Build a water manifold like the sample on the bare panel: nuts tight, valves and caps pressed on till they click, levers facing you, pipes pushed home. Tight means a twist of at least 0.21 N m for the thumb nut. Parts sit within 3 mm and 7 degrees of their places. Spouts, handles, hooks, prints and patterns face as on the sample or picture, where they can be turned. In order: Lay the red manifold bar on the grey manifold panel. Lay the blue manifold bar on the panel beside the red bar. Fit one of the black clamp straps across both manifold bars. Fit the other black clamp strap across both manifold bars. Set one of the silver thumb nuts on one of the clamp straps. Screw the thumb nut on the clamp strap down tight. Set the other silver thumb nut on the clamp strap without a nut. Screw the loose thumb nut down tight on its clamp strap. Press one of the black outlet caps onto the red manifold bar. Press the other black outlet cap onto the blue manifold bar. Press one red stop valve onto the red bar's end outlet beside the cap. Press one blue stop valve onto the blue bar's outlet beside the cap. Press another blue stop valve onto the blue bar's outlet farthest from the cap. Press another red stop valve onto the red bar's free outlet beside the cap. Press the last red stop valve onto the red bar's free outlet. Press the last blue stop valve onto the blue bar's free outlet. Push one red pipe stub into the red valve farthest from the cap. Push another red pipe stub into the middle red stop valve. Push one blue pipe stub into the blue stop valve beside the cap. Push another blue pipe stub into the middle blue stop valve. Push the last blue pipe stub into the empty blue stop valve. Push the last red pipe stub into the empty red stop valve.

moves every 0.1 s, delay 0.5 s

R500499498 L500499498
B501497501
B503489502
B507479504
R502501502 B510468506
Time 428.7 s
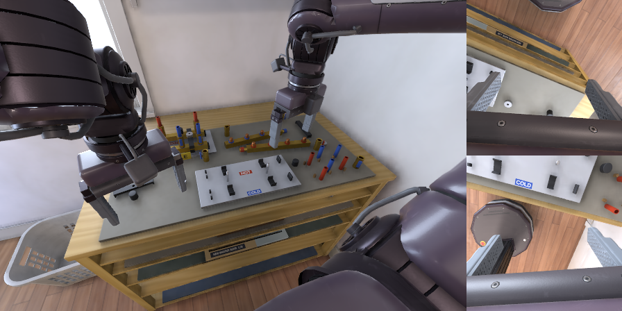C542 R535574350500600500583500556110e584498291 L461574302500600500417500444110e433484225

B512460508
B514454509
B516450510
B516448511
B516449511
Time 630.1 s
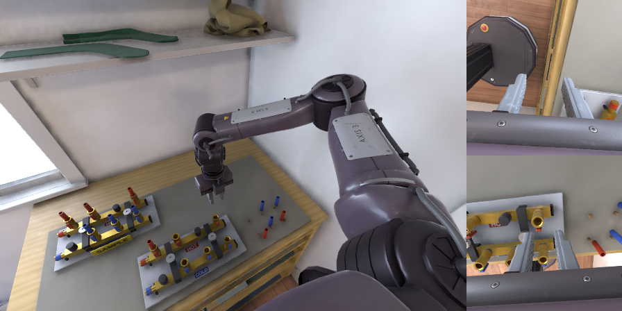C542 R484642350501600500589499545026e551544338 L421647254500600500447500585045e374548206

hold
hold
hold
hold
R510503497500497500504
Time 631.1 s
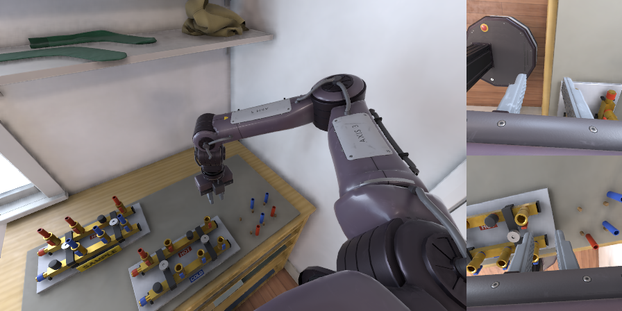C542 R486642350501600500588499547026e553544338 L421647254501600500447500585045e374548206

R547533490500483500500
R528519493500490500500
R512507497501495500500
R503502498
hold
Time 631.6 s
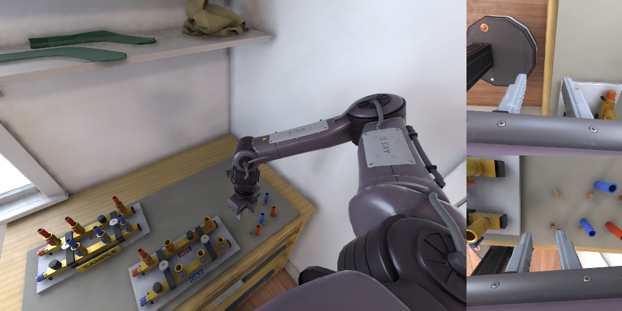C542 R517664343500600500564500577030e576554330 L421647254500600500447500585045e373548206

hold
hold
hold
hold
R499499500
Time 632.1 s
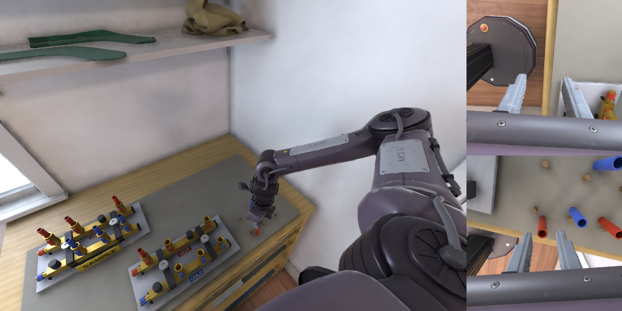C542 R522668342500600500559500581030e582556327 L421647255500600500447500585045e373548206

hold
R500499499
hold
hold
R500503497
R500509496
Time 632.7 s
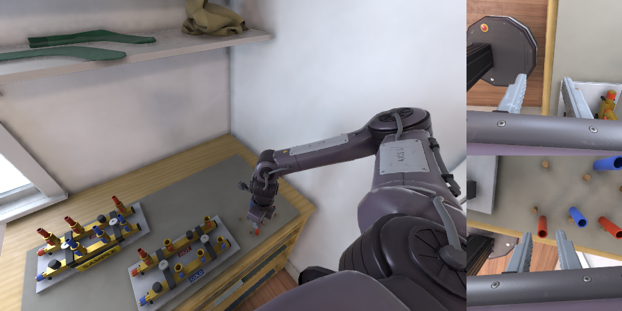C542 R522667342500600501559500581030e582556327 L421647255500600500447500585045e373548206

R501519497500501500500
R501525498
R500520498500500500500e491511504
R500512499500500500470e496510501
hold
hold
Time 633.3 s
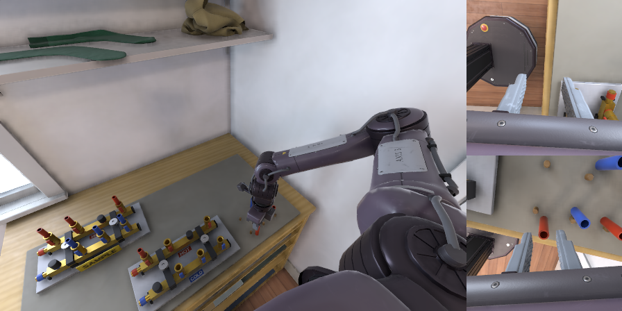C542 R522671342500600500559500581030e580558328 L421647255500600500447500585045e373548206

R500499498
hold
hold
hold
R500494499
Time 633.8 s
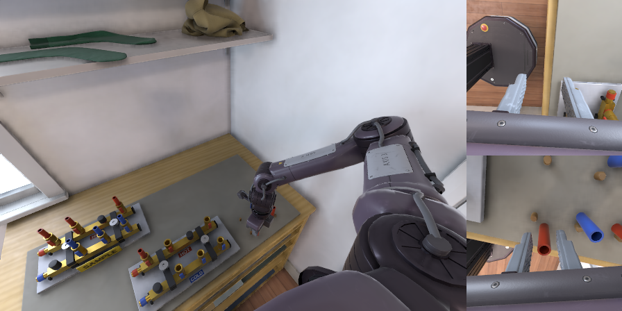C542 R522679341500600500559500580022e578562329 L421648254500600500447500585045e373548206

R500486499
R500472500
R499459499
R489453496500498500500
R477453492501497499500
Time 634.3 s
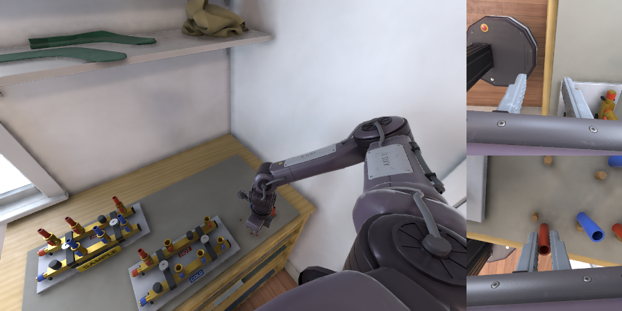C542 R522678341500600500559500580014e579562329 L421648254500600500447500585045e373548206

R460455489503495498500e471486517 Le500500500
R446461487503493498500e452486525
R441475485503492498500e440489525
R440489484504493499500e432486520
R442497484504493499500e430488514
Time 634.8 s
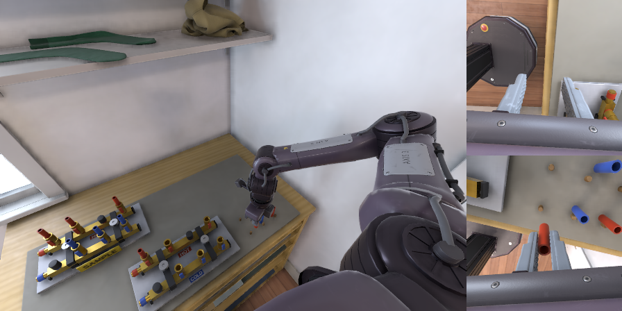C542 R517657340500600501558499582014e582556327 L421648255500600500447500585045e373548207

R443498484504492499500e428488506
R441499483504492499500e428488499
R442500484504493498500e431495492
R442499485503493498500e433502485
R443501485503492498500e437499479
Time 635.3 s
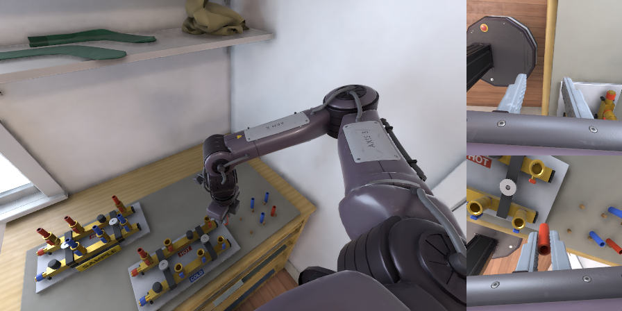C542 R486645333503600508546491588014e551548338 L421647254500600500447500585045e374548206

R450508486503493499500e444496475
R462515489503495500500e456505477
R479516494502497500500e475511486
R495513499
R501506501
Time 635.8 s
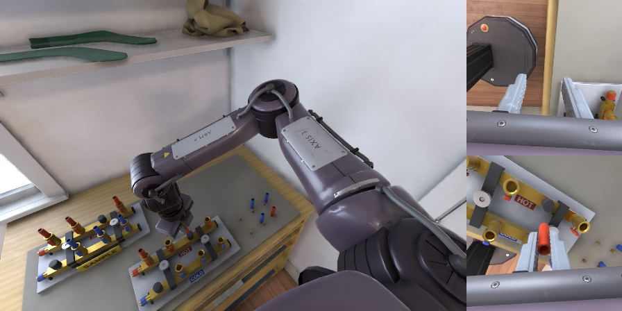C542 R454646325506599515532484593014e513545333 L421648254500600500447500585045e374548207

R502501500
hold
hold
hold
hold
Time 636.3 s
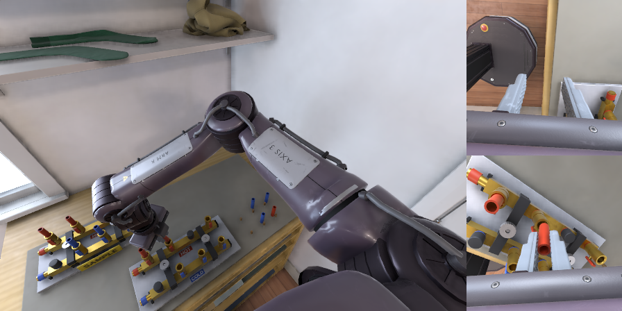C542 R442653323506598518527481594014e501548327 L421647255500600500447500585045e374548207

hold
R503500500
R503500500
hold
hold
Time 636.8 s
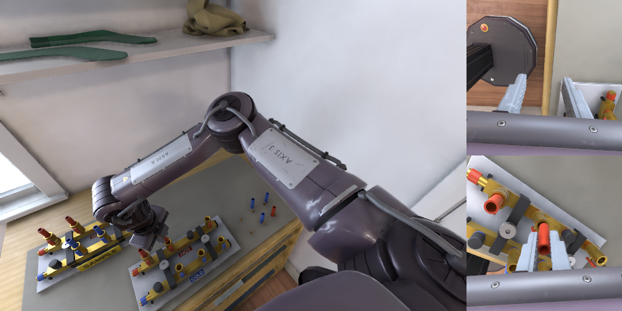C542 R442653323506598518527481594014e500548327 L421647254501600500447500585045e374548207

R501501499
R501503499
R501505500
R501507500
R501506498499500500500
R501504496498500501500
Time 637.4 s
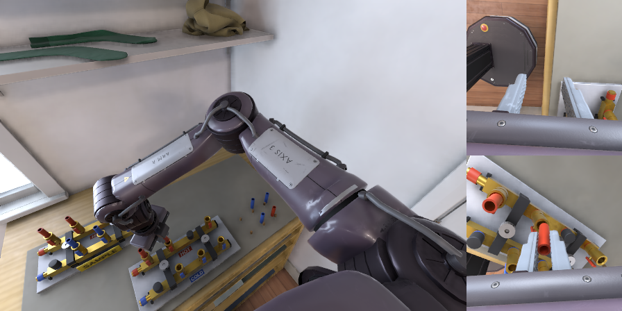C542 R443653323506598518527481594014e500548327 L421647254500600500447500585045e374548207

R501505496494500502500
R501505497491500502500
R501506498489500502500
R502508499489500503500
R502510500491499503500
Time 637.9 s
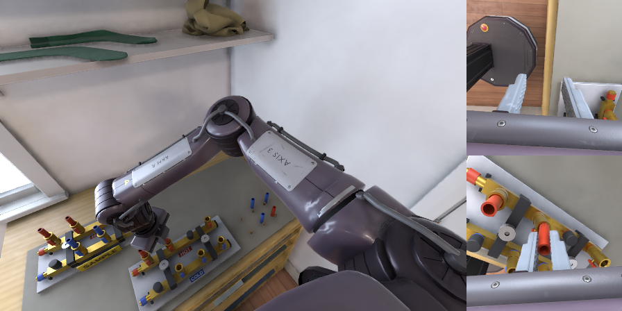C542 R442655323506598518527481594014e500550327 L421647255500600500447500585045e374548207

R502513501493499502500
R501518501
R501519501
R502519500
R502521499
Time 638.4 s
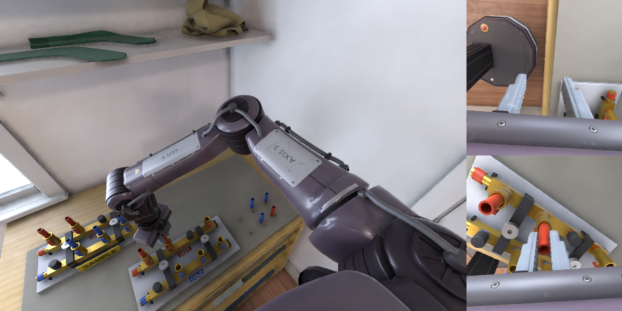C542 R442656324501600505528495596014e506551331 L421647255500600500447500585045e373548207

R502518499
R502515500
hold
hold
R502511500
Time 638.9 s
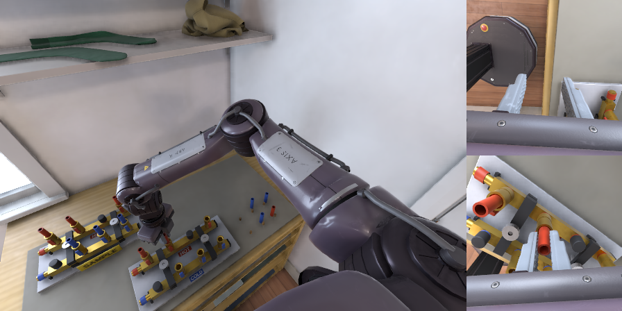C542 R442660325500600500528500596014e506555332 L420647255500600501447500585045e373548208

R502506500e497501500
R502502499e498498500
R502498499
R502497499
hold
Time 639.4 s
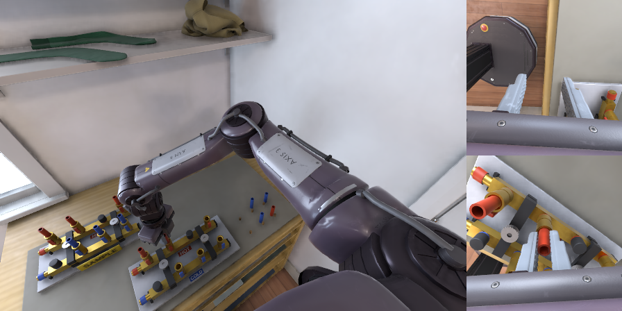C542 R442660325500600500528500596014e506555332 L420647255500600501447500585045e373548208

hold
hold
R501498500
R501499500500500500512
hold
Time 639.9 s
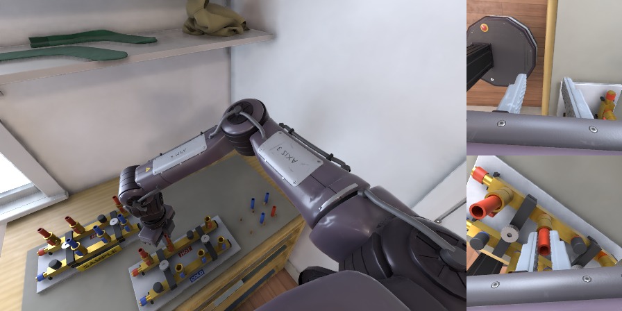C542 R443660323500600500528500596014e507553331 L421647254501600500447500585045e374548206

hold
hold
hold
R502500499
R502499499
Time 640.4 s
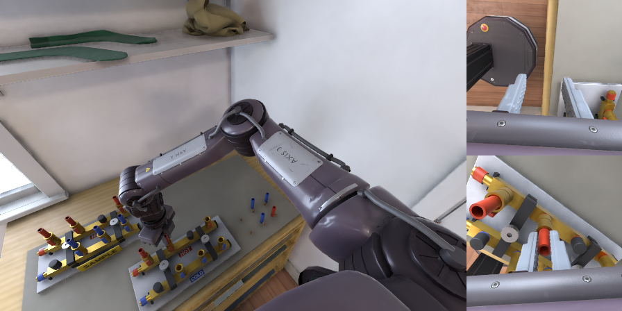C542 R443660324500600500528500596014e507554331 L421647254500600500447500585045e374548206

R502493499
R503485500
R507471502
R514461505
R532468511e531478511
R550482517500500500504e545483514
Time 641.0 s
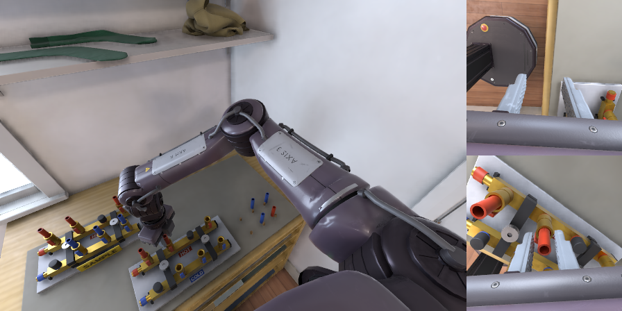C542 R443658323500600500528500596026e507553331 L421647254501600500447500585045e374548206

R559493521e553491513
R562498522e555496509
R562502521e557500505
R561505521e555501500
R561514522e552505496
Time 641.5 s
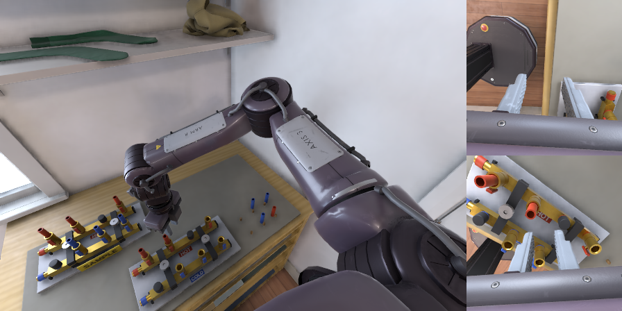C542 R459644330500600501528499596026e523543336 L421648255501600500447500585045e374548207

R560524521e552517493
R560530521e550527490
R561532521e548527486
R560532521e543522483
R557531520e534518483 Le500503501
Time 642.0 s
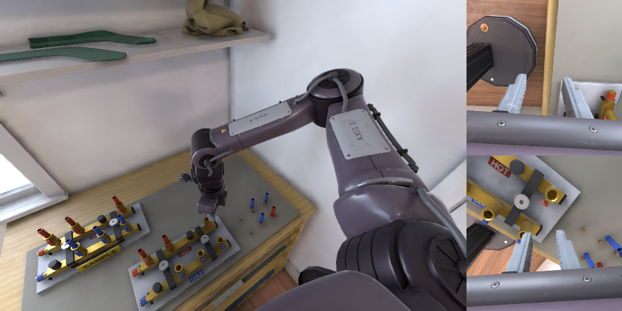C542 R493648342500600500528500596030e555542337 L421647254500600500447500585045e374548206

R541521514
R524512508
R510505503
hold
hold
